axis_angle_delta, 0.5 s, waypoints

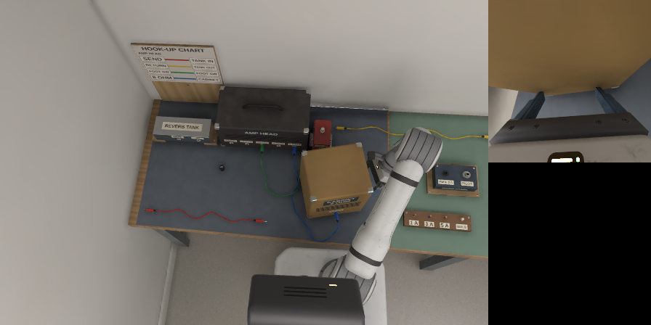R 446 -99 67, -34 53 -78, 94 19 -29, 100. Base. Camera -47 175 1609, 34 11 -93, 7 -99 -10

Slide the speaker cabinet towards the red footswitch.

position: -1.3 2.9 -0.1; rotation: 0.54 0.19 -0.82 3.0
base: 0.0 0.0 0.0
